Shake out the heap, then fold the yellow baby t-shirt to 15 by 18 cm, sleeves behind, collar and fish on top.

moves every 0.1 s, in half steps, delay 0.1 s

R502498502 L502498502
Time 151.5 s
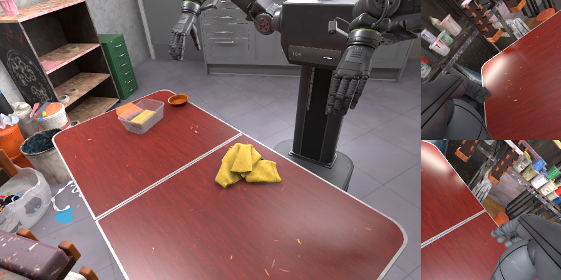C537 R474576468500600500441500419081t513490603i518589604m503590605r489590602l476588586e496527562 L566584387500600500559500581080t513510603i518411604m503410605r489410602l476412586e656541412

R499498504
R492498511498504500500
R478498525498508502500
R459498543496514501500e501518535
R442500562494518501500e501528551
R430506579492522501500e501542565
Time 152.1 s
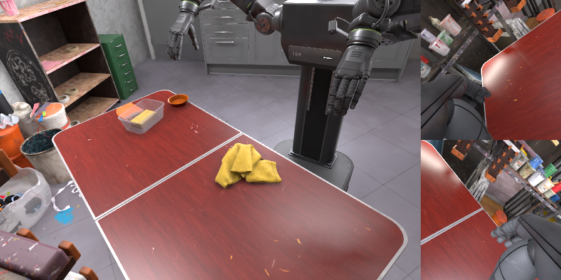C537 R472576471500600499438499421081t513490603i518589604m503590605r489590602l476588586e496528565 L566584387500600500559500581080t513510603i518411604m503410605r489410602l476412586e656541412

R422516592490526499500e497560576
R421532598488526496500e494578580
R425552596489526494500e491594575
R437572584489522490500e486610567 L502500500
R453592558490516486500e479624549
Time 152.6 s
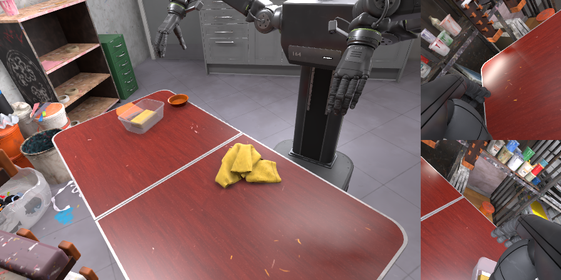C537 R457579487501600492427495432081t513490603i518589604m503590605r489590602l476588586e495540579 L566584387500600500559500581080t513510603i518411604m503410605r489410602l476412586e656541412

R474608525490510484500e468636524
R497624479489502478500e455648491
R525638427488498472500e444654453
R557642375488492468500e434650412 Le498498500
R587634333490486468500e433628377
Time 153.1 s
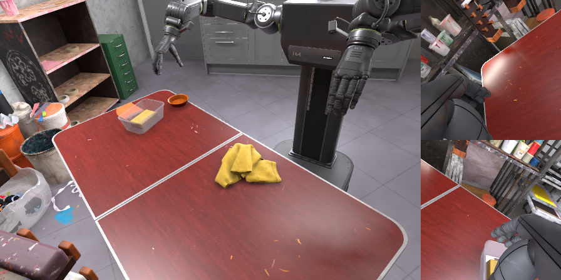C537 R452600491512598483422499438081t513490603i518589604m503590605r489590602l476588586e490566584 L566584387500600500559500581080t513510603i518411604m503410605r489410602l476412586e656541412

R617612307496480473500e438600345
R639588298502474484500e445562322
R649564308507470497500e457524310
R649544326511468510500e472496316
R639528350511470522500e485464326
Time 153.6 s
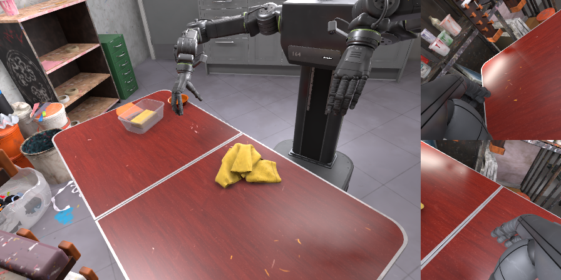C537 R472622457531594484431511429081t513490603i518589604m503590605r489590602l476588586e478585556 L566584387500600500559500581080t513510603i518411604m503410605r489410602l476412586e656541412

R621518376512472530500e500450336
R599510401511476536500e509436358
R576504424509480536500e518432379 Le496500499
R555500441507484535500e520434402
R537496457506486531500e521440424
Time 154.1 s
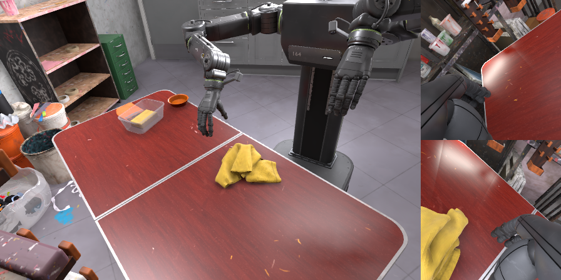C537 R494627433516599497443507418081t513490603i518589604m503590605r489590602l476588586e477577526 L566584387500600500559500581080t513510603i518411604m503410605r489410602l476412586e656541412

R524494471504490525500e521452440
R512496484501494518500e513470466
R507496493e509484477
hold
hold
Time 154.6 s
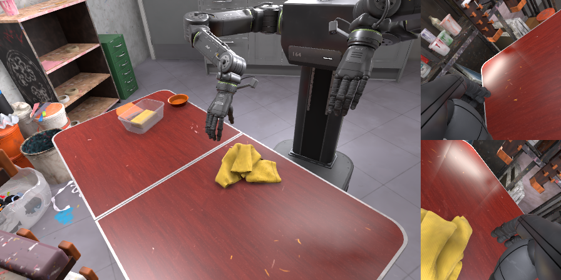C537 R498627427501600500448500415081t513490603i518589604m503590605r489590602l476588586e480568515 L566584387500600500559500581080t513510603i518411604m503410605r489410602l476412586e656541412

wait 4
R502498502
hold
hold
R502502502t500505501i500495501m500494500r500495500l500496502 L491508507500498500500t500495501i500505501m500506500r500506500l500504502
R502506502t500511501i500489501m500489500r500489500l500492504 L480520511t500489501i500511501m500511500r500511500l500508504
R499512504i500488501m500488500r500488500l500492504 L467532515500496500500t500489501i500512501m500512500r500512500l500508504
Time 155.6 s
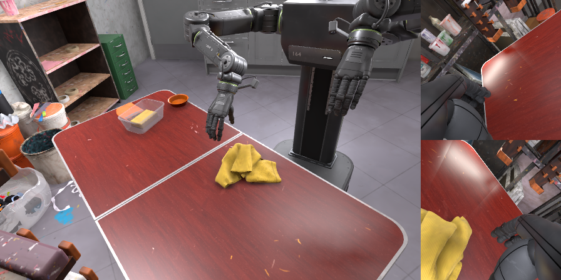C537 R499627427500600500448500414081t513490604i518588605m503589605r490589602l476587586e480568515 L566584387500600500559500581080t513510604i518412605m503411605r489411602l476413586e656540412

R500516502t500512500i500488500m500488500r500488500l500494503 L459540518500494500500t500487500i500512500m500512500r500512500l500506503
R500518502t500511500i500490500m500489500r500489500l501493503 L454548522t500489500i500510500m500511500r500511500l501507503
R500520502t500511500i500496500m500497500r500494500l501493502 L452554523500494500500t500490500i500504500m500503500r500506500l501507502
R502522502t500502500m500499500r500499500l500498501 L450560523500492502500t500498500m500501500r500501500l500502501
R502524502t500504500i500498500m500498500r500498500l500497500 L448566523500492502500t500496500i500502500m500501500r500502500l500503500
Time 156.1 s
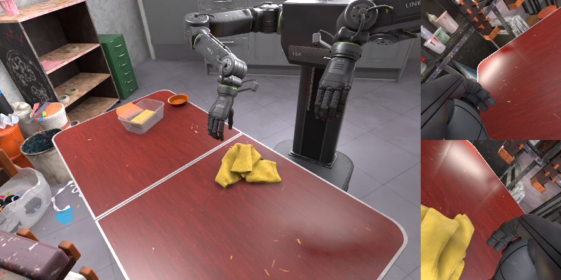C537 R499630427500600500448500414050t513508605i518571606m503571605r490571602l477575592e480569515 L559592390500600500556499583050t513492605i518429606m503429605r490429602l477425592e648541410

R502526502t501517498i500490499m500493499l500497500 L446572524500490502500t501483498i500510499m500506499l500503500
R500526502t500501500i500499500m500498500r500498500l500498500 L446576524500490500500t500499500i500501500m500502500r500502500l500502500e423516491
R500526502500502500500i500501500m500499500r500499500l500499500 L448580525498490500500t500496500i500503500m500503500r500501500l500502500e420520492
R500528502i500503500l500499500 L450582523498490500500t499509500i500497500m500500501l500501500e422526495
R502528502l500499500 L454586522498492502500i500499500l500501500e424534495
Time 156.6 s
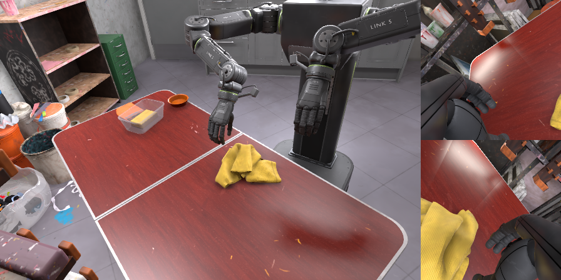C537 R498635427500600500448500415042t513514604i518568605m503569605r490570602l477572592e480572514 L548606394500600500551499586040t513484604i518433605m503431605r490431602l477428592e634543408

R502530502 L457588520500492502500t500505500e428540496
R502528502 L461586519500492502500e430540498
R502528502 L463586517500490502500e434546498
R500526502 L467586515
R502526502 L472586514500494500500
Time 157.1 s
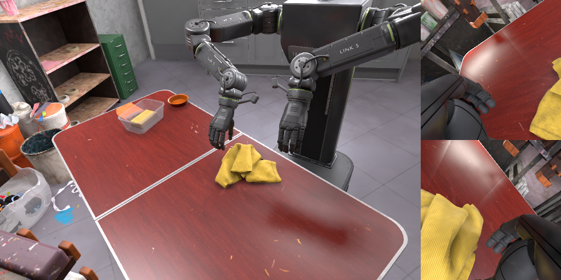C537 R498640427500600500447500415046t513510605i518568605m503569605r490569602l477571592e480575514 L540623398500600500545500589045t513490604i518432605m503431606r490431602l477429592e621550407

R502524502 L476582513500496500500
R502524502 L480580511500496500500
R502522502e503506492 L482574510e459546504
R500520500500502500500 L487570508500496502500
R500516500 L489560506
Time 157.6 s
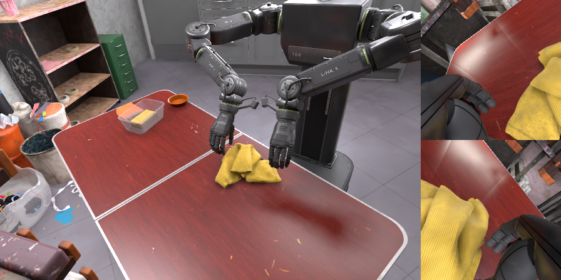C537 R498646427500600500447500415046t513510605i518568605m503569605r490569602l477571592e481578513 L535639400501600500542499591045t513490604i518432605m503431606r490431602l477429592e611560407

R502512500 L491552505
R502508500 L495534503
hold
hold
R502500502 L502502502
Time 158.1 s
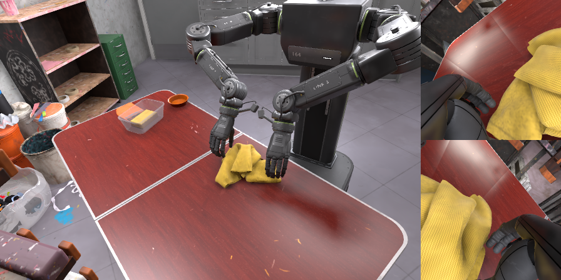C537 R498648427500600500447500415046t513510605i518568605m503569605r490569602l477571592e481578512 L533648401500600500541500591045t513490604i518432605m503431606r490431602l477429592e607566408

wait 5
L504498503
hold
hold
hold
R502506500 L502504500500498500500
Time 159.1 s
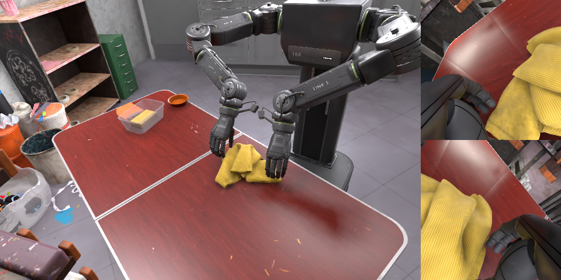C537 R498648427500600500447500415046t513510605i518568605m503569605r490569602l477571592e481578512 L533648401500600500541500591045t513490604i518432605m503431606r490431602l477429592e608566408

R502512500 L502510498
R502518500 L502514498
R502520498 L502516500
R504518499 L502514500498500500500
R507514497 L502512500
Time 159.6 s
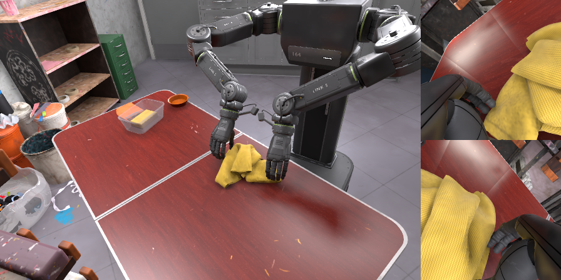C537 R498651427500600500447500415046t513510605i518568605m503569605r490569602l477571592e481580512 L533651401500600500540500591045t513490604i518432605m503431606r490431602l477429592e607568408

R508508497 L502510500
R509504495
R509502495 L502506502
R508500497
R506500499
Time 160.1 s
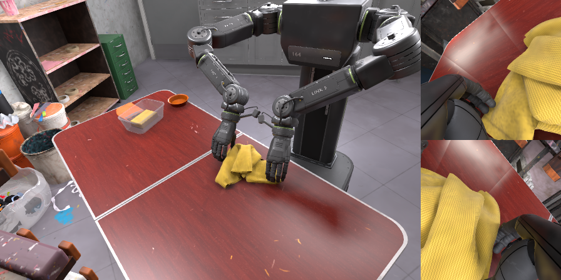C537 R500653426500600500447500415046t513510605i518568605m503569605r490569602l477571592e482581510 L533652401500600499541500591045t513490604i518432605m503432606r490431602l477429592e607569408

L500500500
hold
R502498500
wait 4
R502502500 L502500502
R502504500 L502504502
